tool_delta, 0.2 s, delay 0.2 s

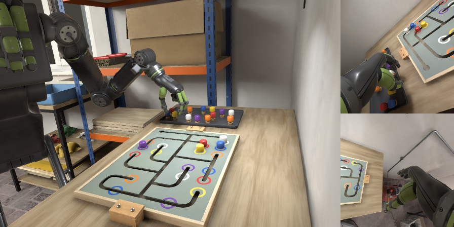R -235 17 369, 0 100 0, 63 0 -78, 96, tips 15 -12 123, 21 106 124, 4 106 125, -13 107 122, -28 104 102. L -11 261 837, 0 100 0, -91 0 41, 39, tips 15 -20 124, 23 -74 125, 6 -74 125, -10 -40 64, -22 -39 58. Base. Camera 329, -2 31 95, 100 8 0

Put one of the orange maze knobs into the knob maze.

R500500500 L396492500500499500499t500500500i500500500m500500500r500500501l500500500 B500500500
